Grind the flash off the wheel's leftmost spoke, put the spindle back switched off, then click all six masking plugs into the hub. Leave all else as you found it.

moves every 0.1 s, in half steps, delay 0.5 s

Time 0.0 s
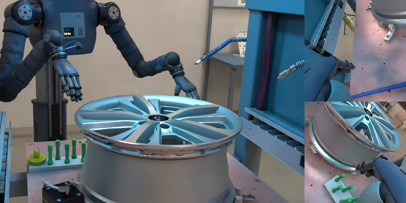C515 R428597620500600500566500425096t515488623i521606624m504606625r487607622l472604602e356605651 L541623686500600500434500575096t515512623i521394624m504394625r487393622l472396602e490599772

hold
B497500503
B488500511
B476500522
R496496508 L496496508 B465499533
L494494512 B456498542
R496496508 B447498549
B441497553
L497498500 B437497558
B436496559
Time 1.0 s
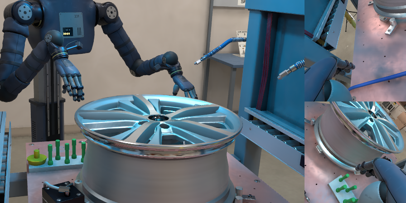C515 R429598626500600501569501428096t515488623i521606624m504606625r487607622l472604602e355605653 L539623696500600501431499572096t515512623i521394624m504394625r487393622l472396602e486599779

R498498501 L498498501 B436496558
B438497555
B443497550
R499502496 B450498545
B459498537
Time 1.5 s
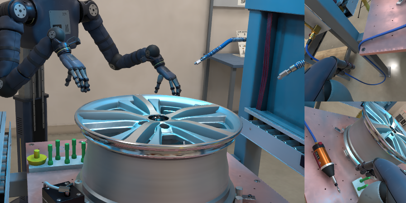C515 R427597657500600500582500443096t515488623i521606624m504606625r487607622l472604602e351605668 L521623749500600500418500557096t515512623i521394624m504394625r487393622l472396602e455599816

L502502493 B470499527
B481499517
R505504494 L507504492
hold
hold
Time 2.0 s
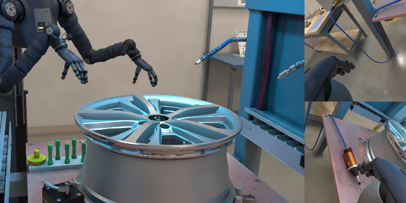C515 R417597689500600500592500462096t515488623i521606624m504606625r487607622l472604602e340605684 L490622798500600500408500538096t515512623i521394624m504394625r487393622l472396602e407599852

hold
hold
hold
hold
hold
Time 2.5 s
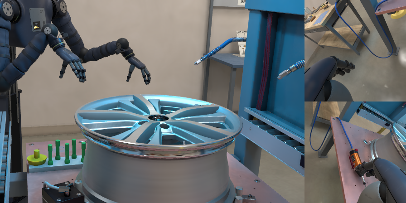C515 R416597692500600500593500464096t515488623i521606624m504606625r487607622l472604602e338605686 L486623803500600500407500536096t515512623i521394624m504394625r487393622l472396602e401599856

L502500499
hold
R498498501
R498490501e500490500 L498490501e500490500
R500474500e500474500 L500474500e500474500
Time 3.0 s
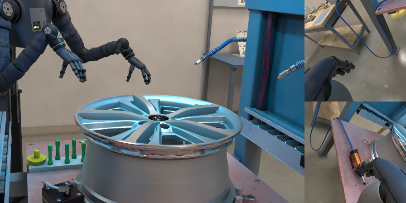C515 R416597693500600500593500464096t515488623i521606624m504606625r487607622l472604602e338605686 L486623803500600500407500536096t515512623i521394624m504394625r487393622l472396602e401599856

R500458500e503460500 L502458499e502460499
R500450500e506456498 L500450500e503456500
R500450500e506456498 L498450501e503456500
R500454500e504458499 L498454501e500458500
R500462500e496460501 L500464500e499460498
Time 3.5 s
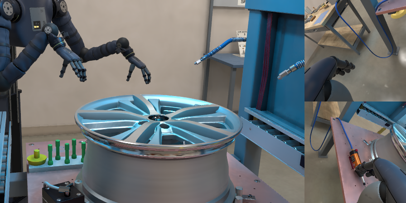C515 R416595693500600500593500464096t515488623i521606624m504606625r487607622l472604602e339604686 L486621803500600500407500536096t515512623i521394624m504394625r487393622l472396602e401598856

R500478500e487468503 L499480498e494468499
L499494498
hold
hold
hold
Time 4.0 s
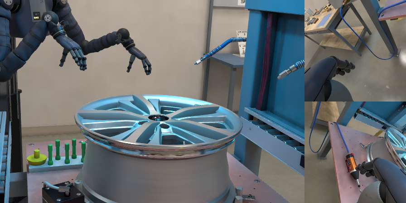C515 R416582693500600500593500464096t515488623i521606624m504606625r487607622l472604602e340592686 L486608803500600500407500536096t515512623i521394624m504394625r487393622l472396602e401587856

hold
R483516501500506500500t500508501i500492501m500492500r500492500l500494503 L476496488493506500500
R466534501500512500500t500512501i500488501m500488500r500488500l500491505 L451492475487510503500
R448552502500518500500t500507501i500494501 L425488462481516502500
R436564501500522500500t500504500i500497500l500499500 L408484452477520503500
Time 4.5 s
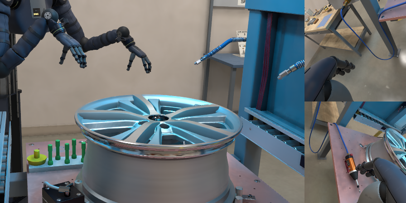C515 R416581693500600500593500464096t515488623i521606624m504606625r487607622l472604602e338588686 L486607803500600500407500536096t515512623i521394624m504394625r487393622l472396602e401583856

R431570502500524500500t500509501i500495500l501499500 L404484450475522504500
R431572502500524500500t500502500i500498500m500499500 L405486449475522504500
R434574503500524500500t500507500i500498500m500497500l500499501 L405488449475520504500
R434574503500526500500t500497500i500502500m500499500l500497501 L407488448475520504500
R434572503500524500500t500497500l500499501 L407486448475522504500
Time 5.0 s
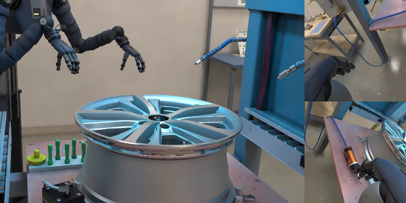C515 R408590693500600500589500455083t515498624i521596626m504595625r488595622l472596607e328590689 L474605796499599489410504544096t515512623i521394624m504394625r487393622l472396602e395584858

R436568501498522501500i500501500m500501500 L404486447474522505500
R446560501498520501500 L404488447474522505500e443504501
R456550501500518500500 L407488448474522502500e443502498
R468534502500512500500 L409488447474522502500e447500500
R480522500500508500500 L409488447474522505500e453498501
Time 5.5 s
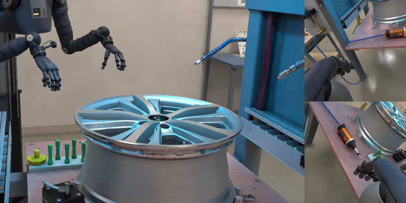C515 R390610693500600501576500435075t515503625i521593626m504593625r487595622l472594607e297588701 L448601781492594468420514559096t515512623i521394624m504394625r487393622l472396602e379587861

R490510500 L407488448474522505500
L411488450475520504500
R500500500 L420490455480518503500
L432490461482516503500
L451494472487512503500
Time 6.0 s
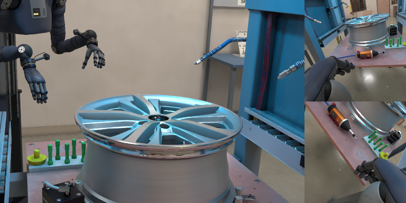C515 R377623693500600500565500424078t515500625i521594626m504593625r487595622l472595607e280581711 L422597765481584449434528569096t515512623i521394624m504394625r487393622l472396602e364588861

L469496483491508502500
L487498493
hold
L500500500498500501500
hold
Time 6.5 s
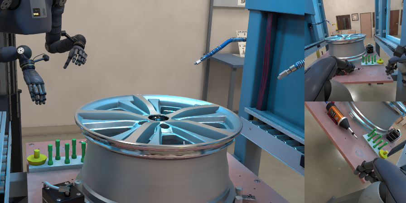C515 R376624693500600500564500424078t515500625i521594626m504594625r487595622l472595607e279580712 L400593752469572437445540573096t515512623i521394624m504394625r487393622l472396602e355587861

hold
B500500501
B500500508
B501500521
L501500502 B502500537
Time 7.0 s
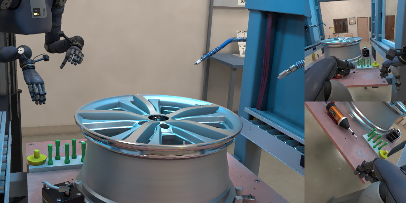C515 R376624693500600500564500424078t515500625i521594626m504593625r487595622l472595607e279580712 L397593750467569436446542573096t515512623i521394624m504394625r487393622l472396602e354587861

R503500500 B502500551
B502500561
B503500567
R500500503 B504500571
B504500573
B504500570
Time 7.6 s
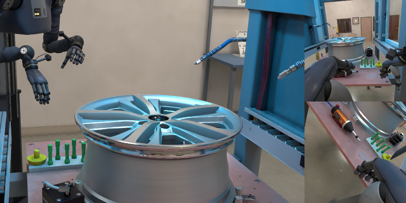C515 R383624697500600500570500429078t515500625i521594626m504594625r487595622l472595607e287580707 L399593755472569434441542569096t515512623i521394624m504394625r487393622l472396602e346587862

B504500563
B503500554
B502500542
B502500527
R498500497 B502500511
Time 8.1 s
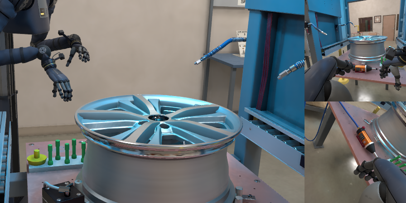C515 R402624711500600500585500447078t515500625i521594626m504594625r487595622l472595607e304580700 L404593772488569429427542553096t515512623i521394624m504394625r487393622l472396602e329587863

B505500499
B511500490
B519499484
B528499481
L507502500 B536499479
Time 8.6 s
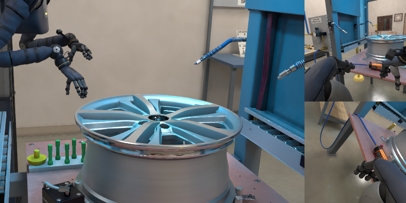C515 R414624725500600500593500463078t515500625i521594626m504594625r487595622l472595607e320581696 L405593785501569428418542539096t515512623i521394624m504394625r487393622l472396602e315587861

B542499474
R503500498 B548499466
B554499461
B559499456
B563498451
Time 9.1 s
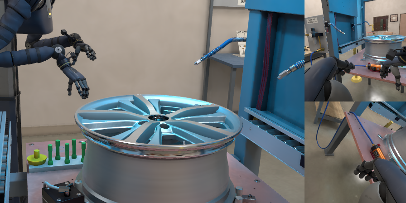C515 R418624721500600500591500458078t515500625i521594626m504594625r487595622l472595607e323580697 L413592781498569428421543544096t515512623i521394624m504394625r487393622l472396602e328587863

B567498446
B569498445
B569497443
L499500496 B569497441
B568497443
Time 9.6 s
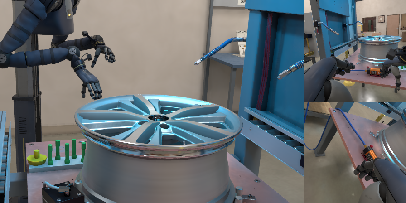C515 R436624710500600500583500445078t515500625i521594626m504594625r487595622l472595607e338580701 L440593771487569429428542555096t515512623i521394624m504394625r487393622l472396602e368587864

B566497445
B563497446
B560498450
B555498454
B549498458
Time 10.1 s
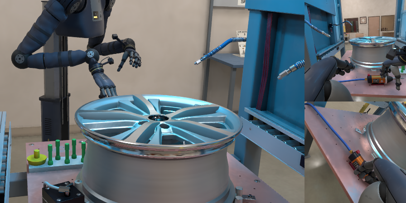C515 R458624690500600500570500428078t515500625i521594626m504594625r487595622l472595607e359580703 L474593749472569434441542569096t515512623i521394624m504394625r487393622l472396602e423587856

B543499464
L495498504 B536499471
B528499475
B520500482
R498498504 B511500491
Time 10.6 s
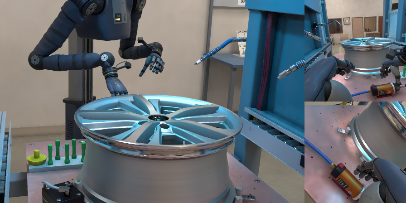C515 R472624669500600500554501416078t515500625i521594626m504594625r487595622l472595607e378580700 L500593723459569441456542579096t515512623i521394624m504394625r487393622l472396602e471587838

hold
hold
hold
hold
hold
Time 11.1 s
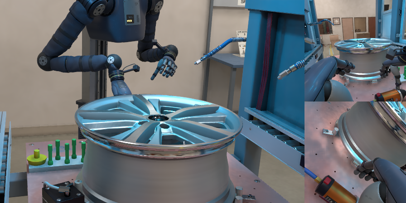C515 R478624656500600501545501411078t515500625i521594626m504594625r487595622l472595607e388580698 L512593707453569445465542584096t515512623i521394624m504394625r487393622l472396602e494587825

hold
hold
R498500501
hold
hold
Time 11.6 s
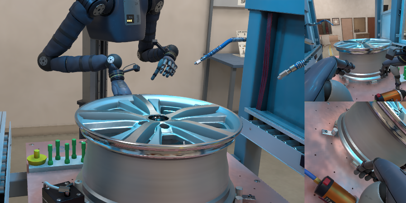C515 R478624656500600500545500411078t515500625i521594626m504594625r487595622l472595607e388580698 L511593707453569445465542584096t515512623i521394624m504394625r487393622l472396602e495587824

R495520494500504500500
R491540489500508500500
R487550487500508500500
R486550488500508500500
R488540491500508500500
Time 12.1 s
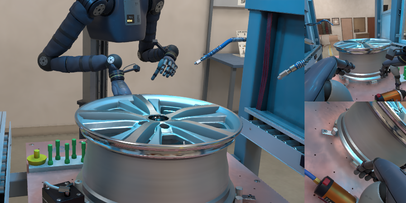C515 R478624656500600500545500410078t515500625i521594626m504594625r487595622l472595607e388580698 L511593707453569445465542584096t515512623i521394624m504394625r487393622l472396602e495587824

R492526493
R498512497
R499504498
hold
hold
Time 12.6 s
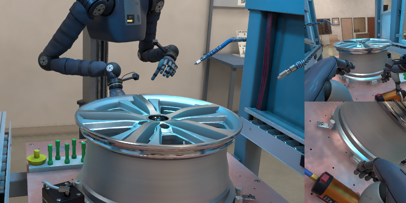C515 R475634653500600501539501408078t515500625i521594626m504594625r487595622l472595607e388580700 L511593707453569445465542584096t515512623i521394624m504394625r487393622l472396602e495587824

hold
Lt517491502i501493497m500497500
Lt548461497i502480490m500484497r499493498l499498499
R500500500500502500500 Lt559431479i504471482m500471491r498479491l496494496
Lt536413459i505470476m500463482r497474486l492488490
Lt497423456m500471481r496474481l491486488
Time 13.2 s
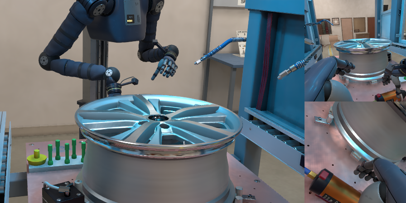C515 R474637652500600500537500407078t515500625i521594626m504594625r487595622l472595607e388580701 L511593707453569445465542584096t515512623i521394624m504394625r487393622l472396602e495587824

Lt481453471r497484486l492487487
Lt484480488i500497496m501494494r499494495l496495494
Lt492496500i497507507m500505505r500501502l498498497
Lt495512508i491537523m499543522r501522515l500508506
Lt488527512i492569525m500590508r504573513l505540515
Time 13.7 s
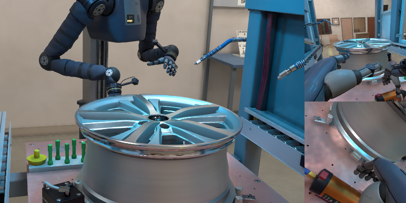C515 R474637652500600500537500407078t515500625i521594626m504594625r487595622l472595607e389580701 L511593707453569445465542584056t579431596i526363604m504357612r485369610l466388597e495587824

Lt477540507i496577513m502594469r506594477l513572495
Lt469542496i499550501m503559450r506570450l515568463
Li499521497r503526455l504536458
Lt488516494i499505499m501503487
Lt496505498m500500496r500500494l503499492
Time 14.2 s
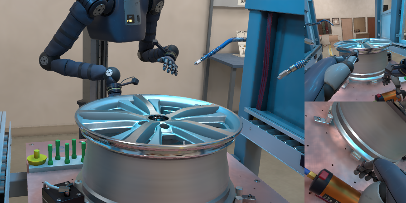C515 R474637652500600500537500407078t515500625i521594626m504594625r487595622l472595607e389580701 L511593707453569445465542584011t556406583i520384619m503377622r484374613l461387596e495587824

R500502500t500502500i500497500m500496500r500496500l500498501 Lt497503498i501506498l501499496
R502516499t500503500i500496500m500495500r500495500 Lt497502499m500500499
R503532500m500495500r500495500l500497501
R501544502t500503500i500496500m500495500r500495500l500496501e506504498 Li500502500
R500550500i500496500m500495500r500495500l500496501e506504498 L500502497i500500501
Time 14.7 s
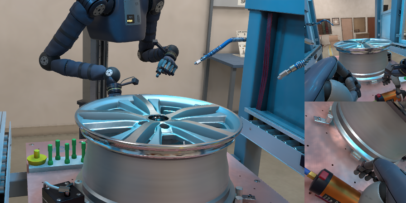C515 R474637652500600500537500407078t515500625i521594626m504594625r487595622l472595607e389580701 L511593707453569445465542584000t524454582i516447626m506456576r490460568l477462563e495587824

R500548497497498500500t500502500m500495500r500495500l500493501e508506501 L499508488496506495500
R500544500t500503500i500496500m500495500r500495500l500494500e510508503 L496514475494514489500
R501534502i500496500m500495500r500495500l500495500e508506501 L495522464492520486500i500501500
R503522500t500503500i500496500m500495500r500495500 L495528454489524483500i500500501
R500512500t500503500i500496500m500495500r500495500l501500500 L494530449488526481500i500501500
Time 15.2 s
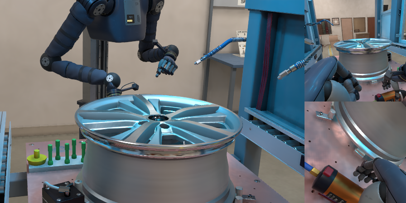C515 R475646652500600500537500407067t515504625i521588626m504586625r488587622l472589609e390581701 L512593706453569445465542584000t521456580i517452624m506456574r490460567l478461560e495587824

Ri500495500m500495500r500495500 L494530449488526481500
Rt500503500i500495500m500495500r500495500 L492530450488526481500i500499500
Rt500504500i500495500m500500499r500495500 L491530452488526481500i500499500
Ri500494500m500501500r500499500l499500500 L492530450488526481500
Rt500504500i500494500m500501500r500501500 L495530451488524481500
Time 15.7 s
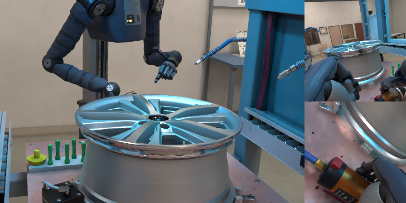C515 R475654652500600499538499407058t515508625i521583626m504579625r488580622l472584609e392583701 L510598698453571448485551585000t521456580i517452625m506456574r490460566l478461560e504590818

Rt500505499i500499499 L494530452488526481500i500498501
Rt500505500 L492530450488526481500
Rt500505500 L492530450488526481500e535494433
R500498500t500507499i500496499m500498499r500499500l500498501 L491530452488526481500i499499500e536490435
R500486500i500495500m500497499l500497501 L490530454488524481500e526490435
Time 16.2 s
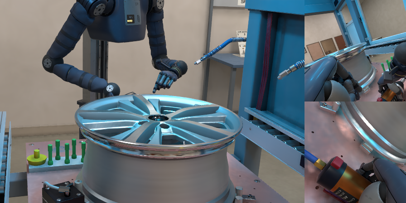C515 R475654652500600499538499407049t515512625i521576626m504577625r488576622l473585609e392583701 L509607684453574452516560578000t521456580i518455624m506456574r490460566l478461560e516593802

R500470500t500507499i500494500m500496500r500498499 L486532458489522483500e510492437
R500452500t500509499m500497500r500497499l500499500 L476532465493516488500
R500440500t500513498i500493499r500498499 L469532473i500498501
R501448502t500515498i500492499r500499500 L472528483499502498500
R500454503t500517498i499491499 L480520493
